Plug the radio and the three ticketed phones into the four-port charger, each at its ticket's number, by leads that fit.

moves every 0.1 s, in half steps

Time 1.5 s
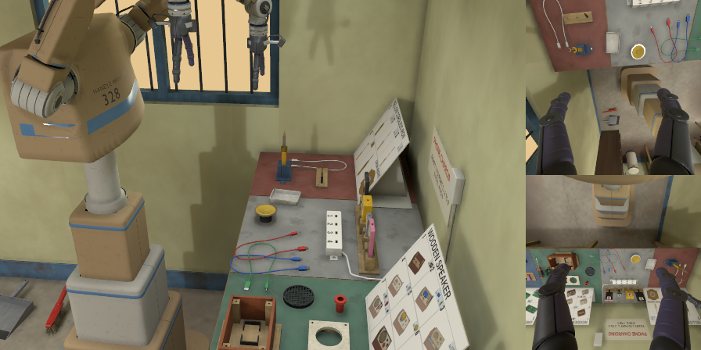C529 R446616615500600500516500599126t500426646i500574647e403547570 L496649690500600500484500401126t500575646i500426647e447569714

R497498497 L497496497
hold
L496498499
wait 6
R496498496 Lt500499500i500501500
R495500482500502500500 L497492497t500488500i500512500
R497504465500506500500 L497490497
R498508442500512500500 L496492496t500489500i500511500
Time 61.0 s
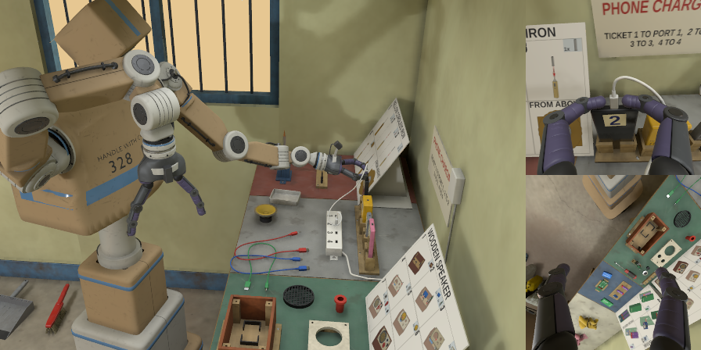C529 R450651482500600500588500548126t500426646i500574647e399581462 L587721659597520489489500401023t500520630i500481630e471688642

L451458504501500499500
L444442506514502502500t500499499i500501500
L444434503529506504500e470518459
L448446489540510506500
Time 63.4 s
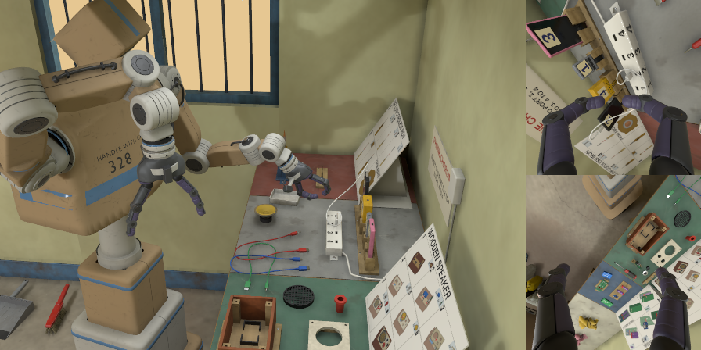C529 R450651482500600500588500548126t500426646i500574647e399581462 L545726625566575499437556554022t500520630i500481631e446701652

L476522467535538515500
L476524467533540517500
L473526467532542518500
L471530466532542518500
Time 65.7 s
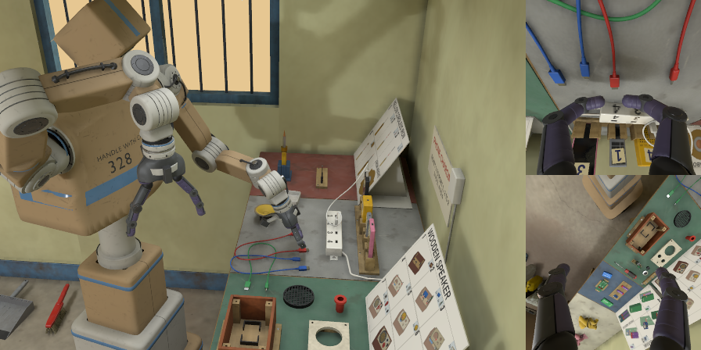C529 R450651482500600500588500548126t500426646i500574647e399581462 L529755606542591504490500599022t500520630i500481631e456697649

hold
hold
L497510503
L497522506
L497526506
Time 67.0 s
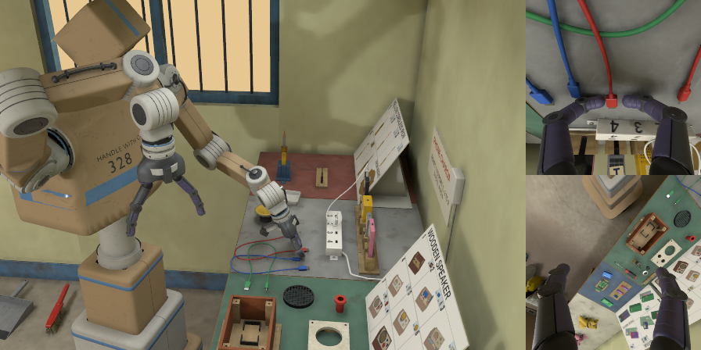C529 R450651482500600500588500548126t500426646i500574647e399581462 L529764607542591504490500599022t500520630i500481630e457697651

hold
hold
Lt500496501i500504501
hold
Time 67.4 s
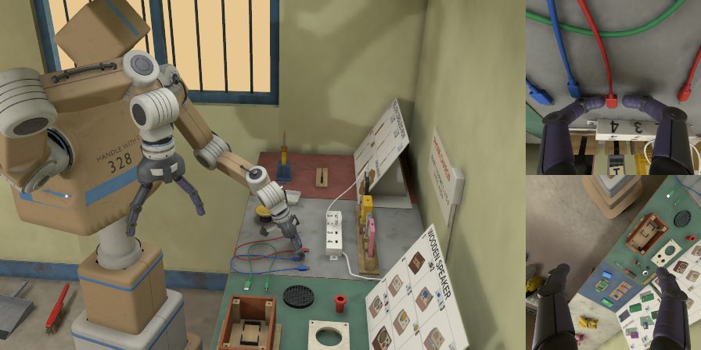C529 R450651482500600500588500548126t500426646i500574647e399581462 L529764607542591504490500599021t500519630i500482630e457697651

Li500505500
Lt500497500i500505500
Lt500497500i500505500
Lt500499499i500503498
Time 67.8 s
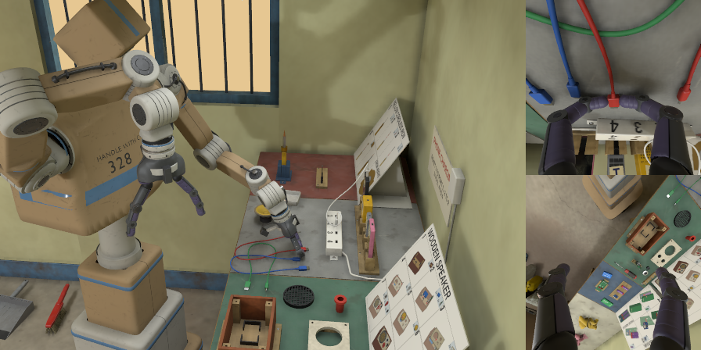C529 R450651482500600500588500548126t500426646i500574647e399581462 L529764607542591504490500599013t500515630i500486631e457697651

L497502500t500494496i500512493
Lt500489492i500519487
L497498500t500487492i500521486
L497488500t500486493i500521487
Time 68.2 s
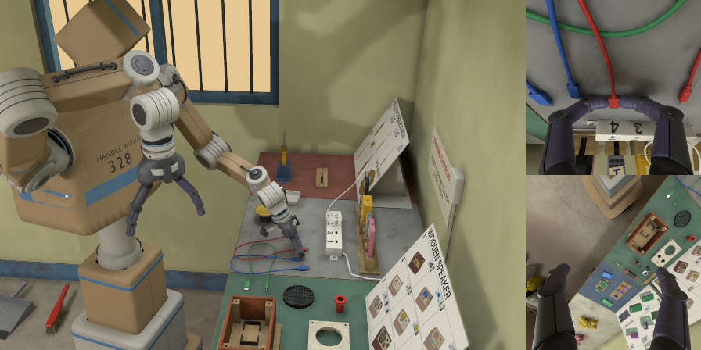C529 R450651482500600500588500548126t500426646i500574647e399581462 L529764607542591504490500599011t500515629i500487629e457697651

L497476500t500488493i500520488
L497462503497496497500t500491496i500515492
L500452506493488496500t500495498i500510495
L502448510487478494500t500494497i500512494
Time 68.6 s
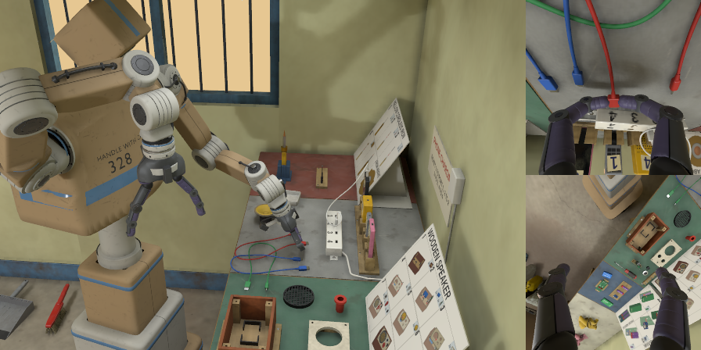C529 R450651482500600500588500548126t500426646i500574647e399581462 L529759607543590504488502599011t500514629i500487630e455697652

L504450514482466490500t500492496i500514493
L505452518477460487500t500491495i500516491
L505458521475458486500t500489494i500518489
L505464524472456486500t500488492i500520487
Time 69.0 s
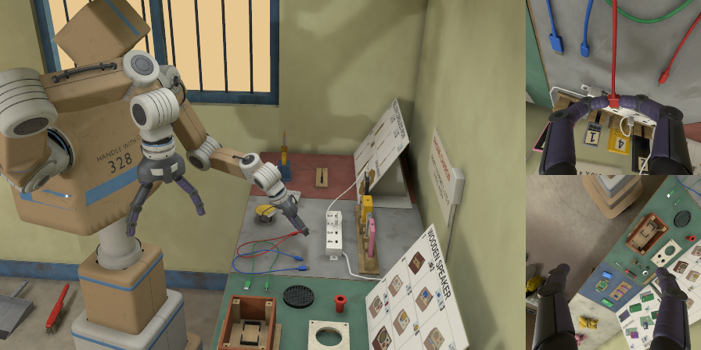C529 R450651482500600500588500548126t500426646i500574647e399581462 L530748611550587502461521590010t500515629i500488630e450699655

L507470525471458487500t500486491i500522485
L508472526470460486500
L510476528470460486500
L509480529470460486500
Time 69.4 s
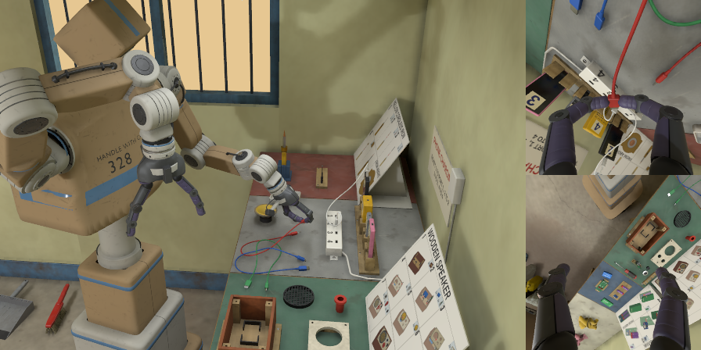C529 R450651482500600500588500548126t500426646i500574647e399581462 L533742616558582500439544566010t500514629i500487630e445699658

L509484529468460488500
L511486529467462486500
L511488529467462486500
L509492529465462488500
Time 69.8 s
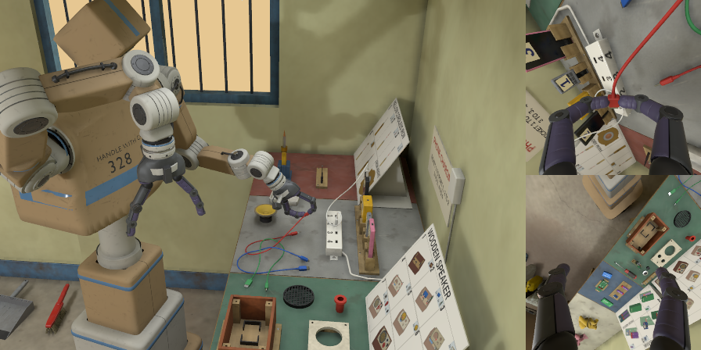C529 R450651482500600500588500548126t500426646i500574647e399581462 L535739623566575498429562534010t500514629i500487630e439701659

L509492529463464488500t500488493i500520487
L510494531463464488500t500489494i500518489
L510496531461466489500t500492496i500514492
L510496531461466489500t500494497i500511494
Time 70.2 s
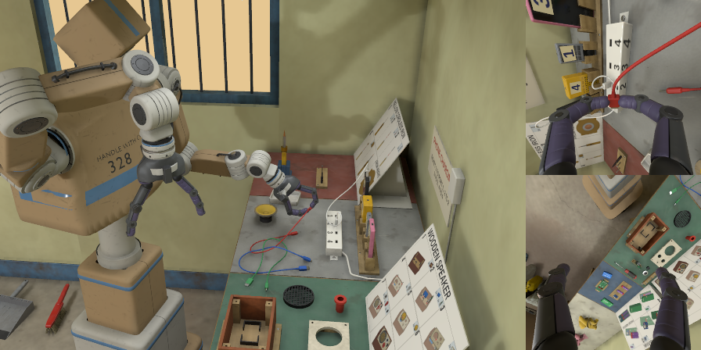C529 R450651482500600500588500548126t500426646i500574647e399581462 L538738629572569496431572496010t500515629i500488630e431703653

L509496529460468488500i500510494
L510494531460468488500
L511494529458470489500i500511493
L513494530458470489500
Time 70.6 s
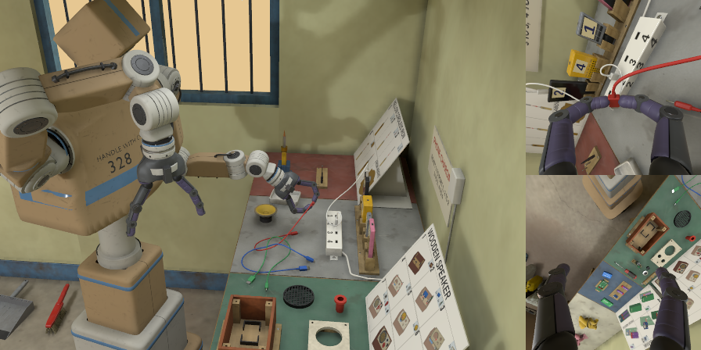C529 R450651482500600500588500548126t500426646i500574647e399581462 L541738635579561494442570458011t500515630i500488630e427705647

L514494529458472489500i500511494
L514494529457472491500t500494497i500510495
L514494529457474491500i500511494
L519492530457476491500i500510495
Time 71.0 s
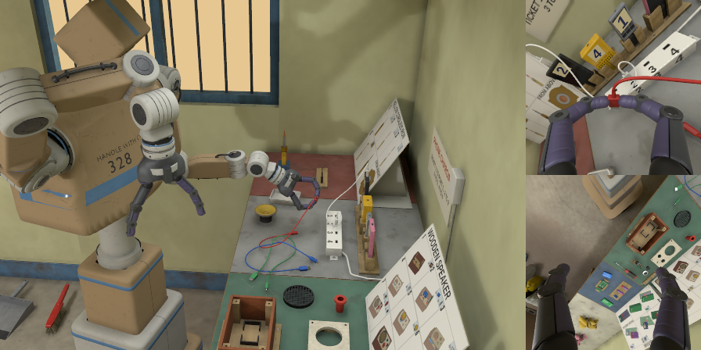C529 R450651482500600500588500548126t500426646i500574647e399581462 L544737642584553493459555427011t500515630i500488630e427705643

L523490529454476491500i500511493
L527490524451476491500i500510494
L532490515454478491500t500493496i500512493
L539496505453478493500t500494497i500510495
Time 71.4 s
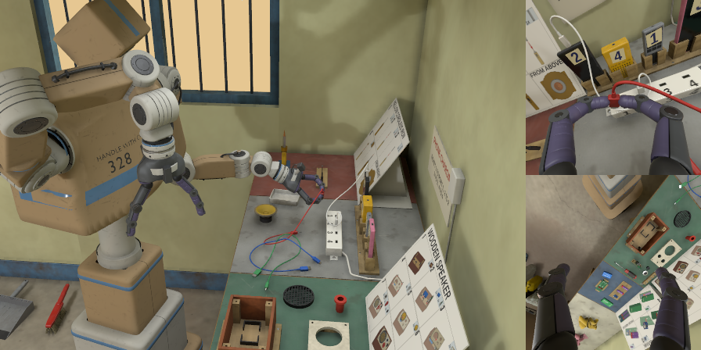C529 R450651482500600500588500548126t500426646i500574647e399581462 L551735646589544491476528407011t500515630i500488630e433705640

L539506495454480494500t500493496i500512493
L536524492464484495500t500491495i500515491
L531542493474490496500t500489493i500518489
L524546495t500490495i500516491
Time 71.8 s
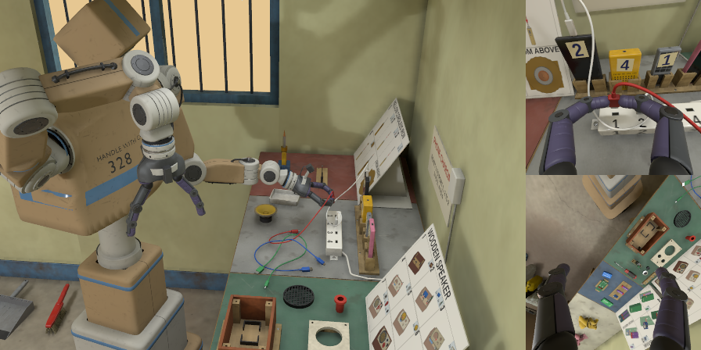C529 R450651482500600500588500548126t500426646i500574647e399581462 L559741645592538490488502401010t500515629i500488630e441703637

L514538499496498499500t500489494i500518490
L506524500t500487493i500520488
L503512500t500490495i500516491
L500504500t500493497i500512494
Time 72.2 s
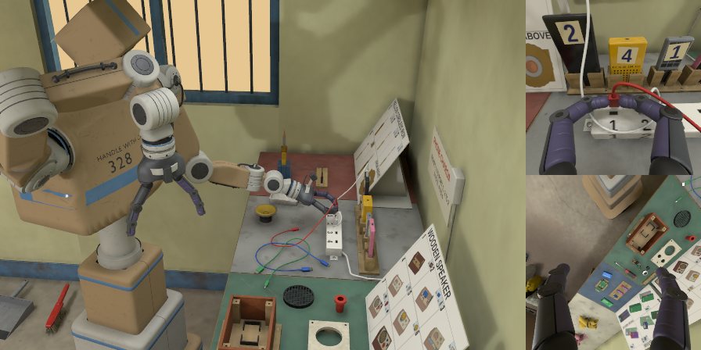C529 R450651482500600500588500548126t500426646i500574647e399581462 L562747645592537490489500401010t500514630i500488631e446702638

L497500500
L497500500
hold
hold
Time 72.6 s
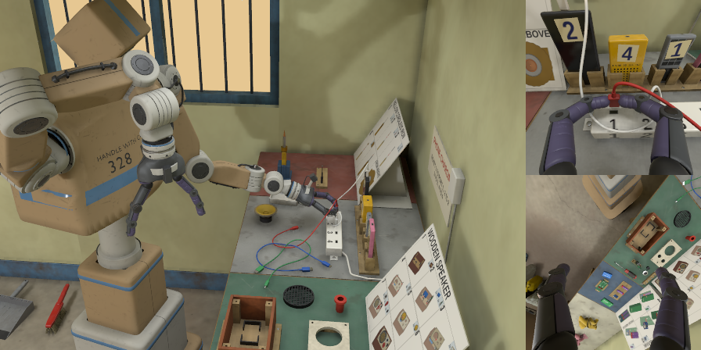C529 R450651482500600500588500548126t500426646i500574647e399581462 L562748645592537490489500401010t500515630i500488631e446702638

hold
hold
hold
hold
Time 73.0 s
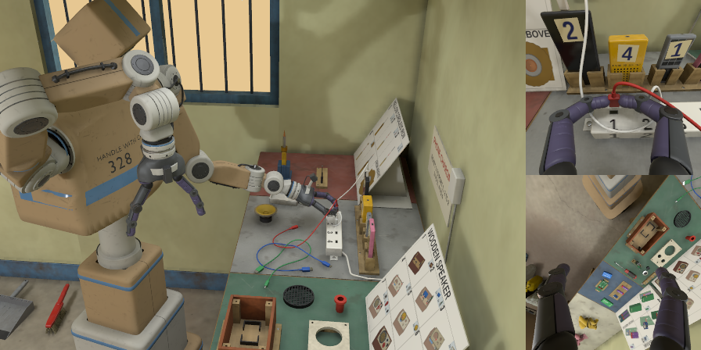C529 R450651482500600500588500548126t500426646i500574647e399581462 L562748645592537490489500401010t500515630i500488631e446702638

hold
hold
hold
L496500502500500506500
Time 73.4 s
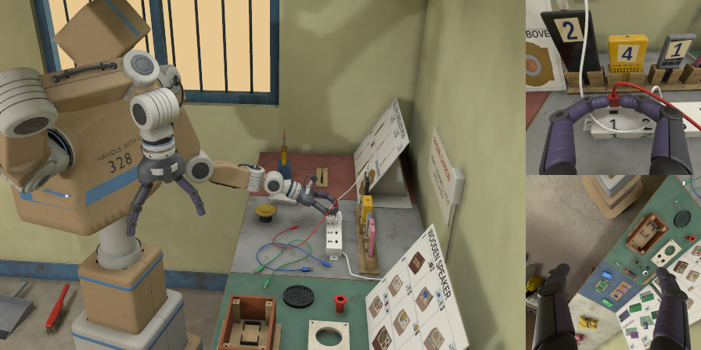C529 R450651482500600500588500548126t500426646i500574647e399581462 L562748645592538490489500401010t500515630i500488631e446702638

L494502503502500510500
L494504503502500507500
L497506503
L499506501
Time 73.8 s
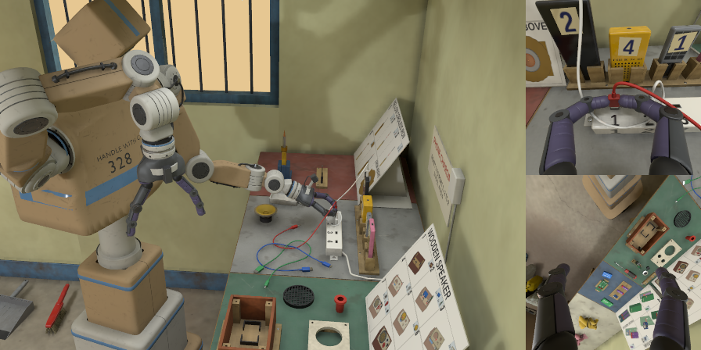C529 R450651482500600500588500548126t500426646i500574647e399581462 L561750645590542490489500401010t500515630i500488631e446702638

L499506499
L499508499
L500508500
L499510501t500492496i500513493
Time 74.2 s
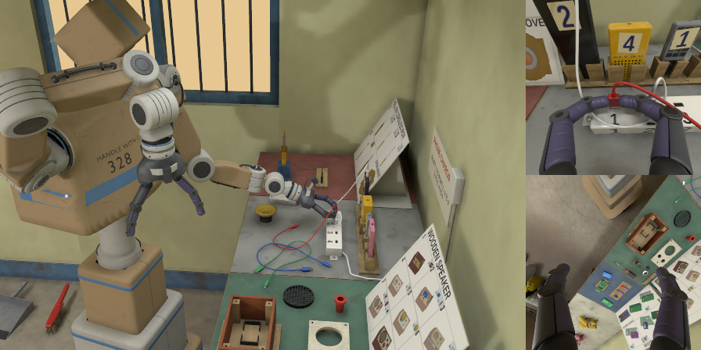C529 R450651482500600500588500548126t500426646i500574647e399581462 L562751645590541490489500401010t500515630i500488631e447702639

L497512500t500490494i500515491
L497516500t500489494i500517490
L499518501t500487493i500520488
Lt500486492i500522486
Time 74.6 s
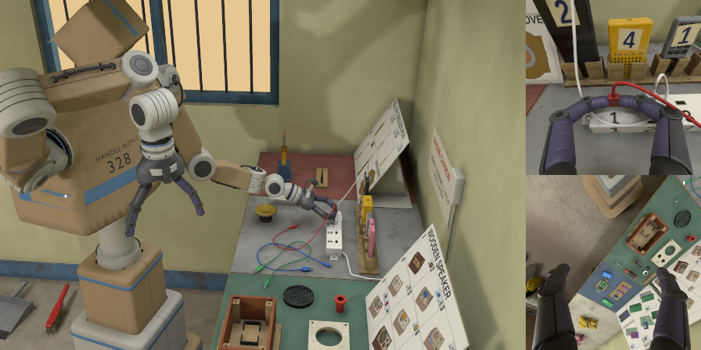C529 R450651482500600500588500548126t500426646i500574647e400581462 L562753645591541490489500401010t500514630i500487630e448701639

Lt500485491i500523484
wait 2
L497502500t500486492i500521486
L497498500500500500500t500493496i500511493
L497496500t500502500i500499499
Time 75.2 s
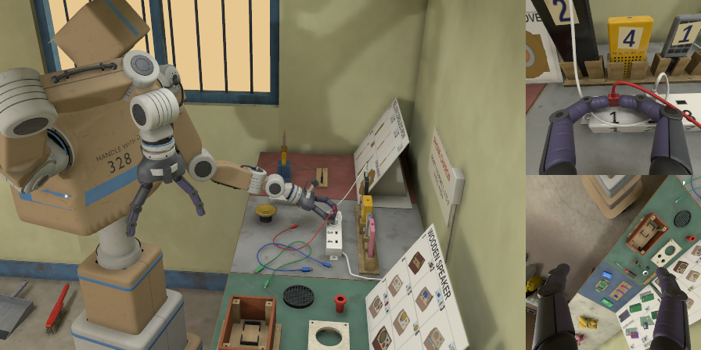C529 R450652482500600500588500548126t500426646i500574647e400581462 L562753645590542490489500401010t500514630i500487630e448701639

Lt500505500i500494500
L490492502t500505501i500493501
L482482502t500505501i500494501
L469466504t500502500i500497500
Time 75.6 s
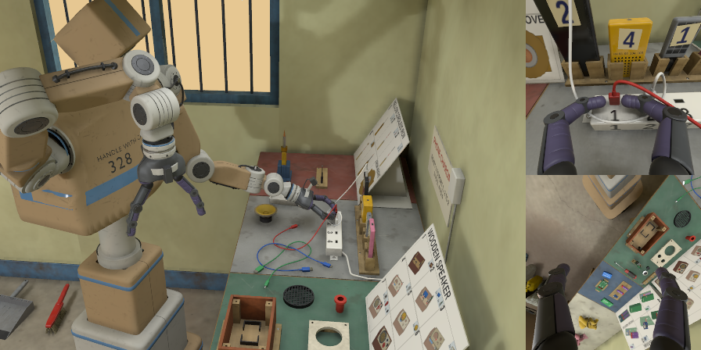C529 R450651482500600500588500548126t500426646i500574647e399581462 L560752646590542490489500401021t500519630i500482631e446702639

L458454505503502500500i500499500
L456448504516508501500t500499500i500501500
L461446505530516503500
L469448504541524505500
